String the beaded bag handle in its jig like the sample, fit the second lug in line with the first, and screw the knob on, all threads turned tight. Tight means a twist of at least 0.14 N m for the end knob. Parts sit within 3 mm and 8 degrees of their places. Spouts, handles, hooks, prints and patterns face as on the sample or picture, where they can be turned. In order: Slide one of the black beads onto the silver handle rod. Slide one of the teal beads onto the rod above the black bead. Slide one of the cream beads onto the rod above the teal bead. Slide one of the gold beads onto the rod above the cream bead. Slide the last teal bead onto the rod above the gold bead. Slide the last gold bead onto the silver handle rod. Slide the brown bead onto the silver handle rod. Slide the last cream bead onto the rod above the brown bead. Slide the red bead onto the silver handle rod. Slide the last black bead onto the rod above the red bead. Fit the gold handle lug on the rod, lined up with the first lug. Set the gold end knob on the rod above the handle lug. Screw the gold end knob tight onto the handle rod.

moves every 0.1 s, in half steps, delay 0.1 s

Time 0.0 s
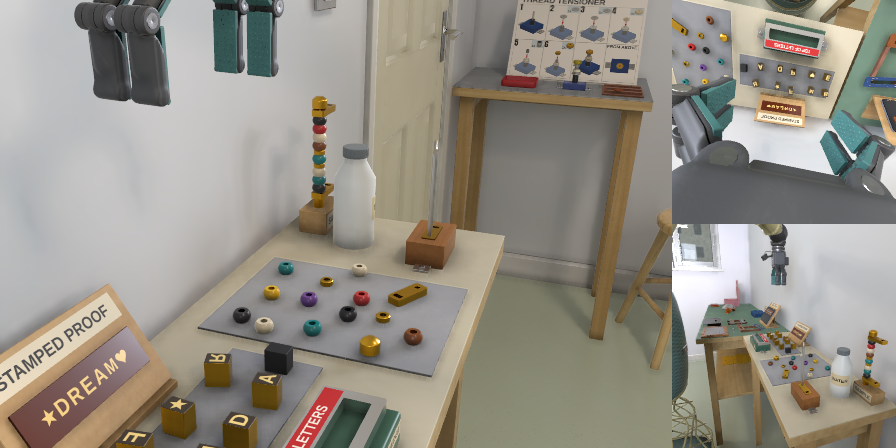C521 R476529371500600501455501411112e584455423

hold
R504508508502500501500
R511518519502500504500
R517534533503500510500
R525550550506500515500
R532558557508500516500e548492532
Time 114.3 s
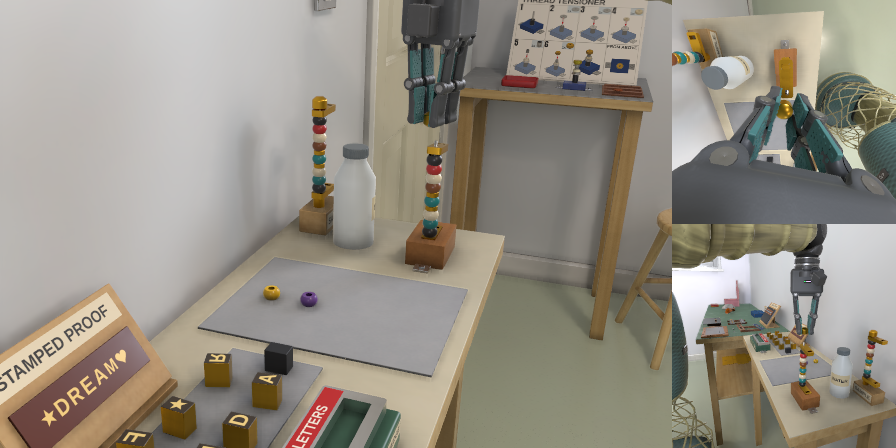C521 R532553474500600500577500436018e646520508

hold
hold
hold
R506506502
R510512507500498500500
R508516509
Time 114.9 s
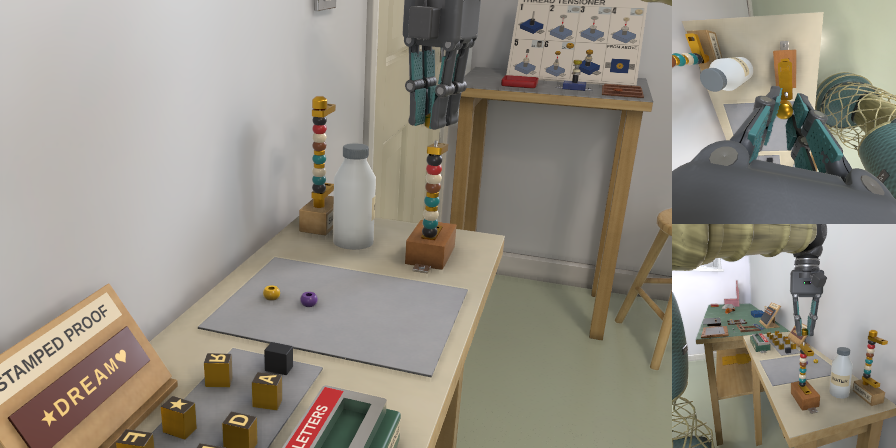C521 R533554475500600500577500436018e647520508

R508518506
R504516501
R501514498
R500514497
R498514499e498510503
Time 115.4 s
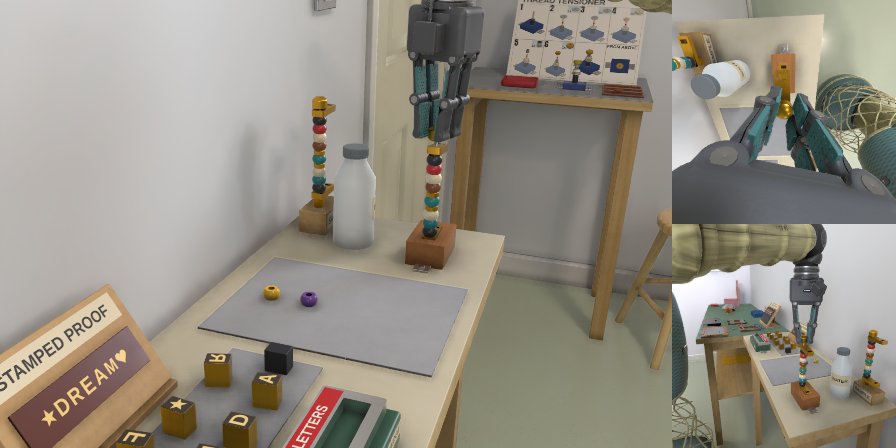C521 R534559476500600500578500437018e649523509

R498508499e498508503
Re499504502
hold
hold
R501502498500526500500
R500502497500556500500
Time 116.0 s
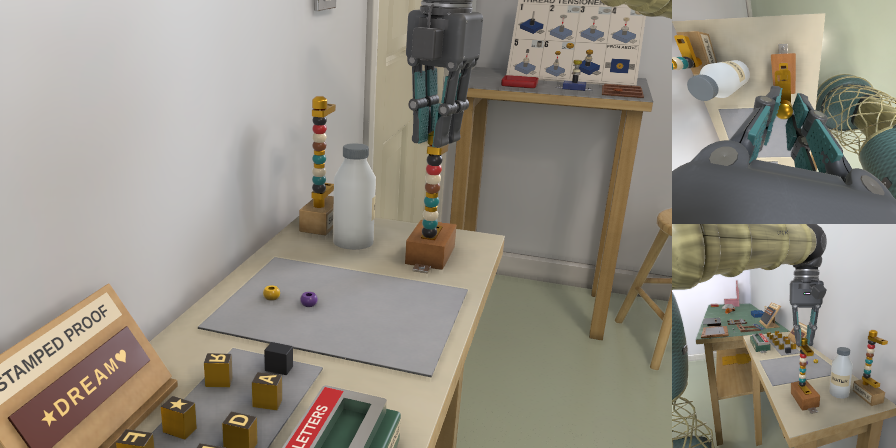C521 R534560476500600500577500437018e649524509

R500502497498580499500
R498502499498596499500e502490497
R500502500498604499500
R500502500498606499500
R500502497498604499500e504488495
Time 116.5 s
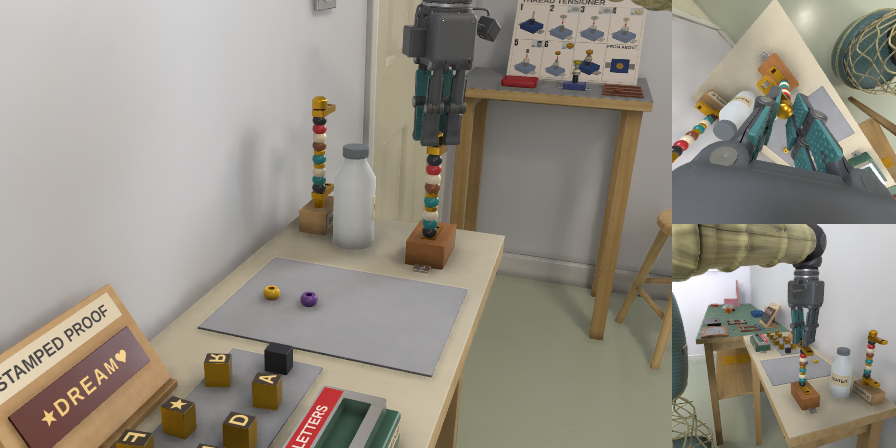C521 R534560476500600500512500401018e650521508

R500502497498604499500
R498502499498604499500
R500502497498606499500e502486494
R500504497498604499500
R500504500498604499500
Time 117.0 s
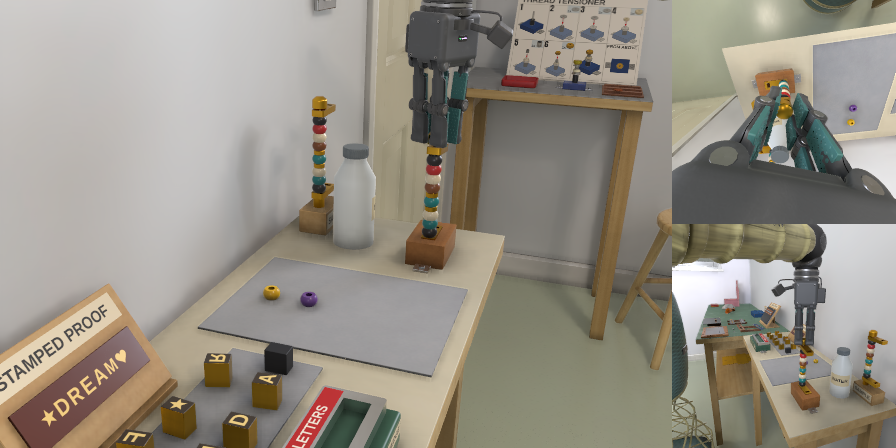C521 R534560476500600500423500436018e651516506

R500504500498604499500e503482492
R500504497498606499500
R500504497498604499500e503480490
R500504497500602497500e502482491
R500504500498590499500
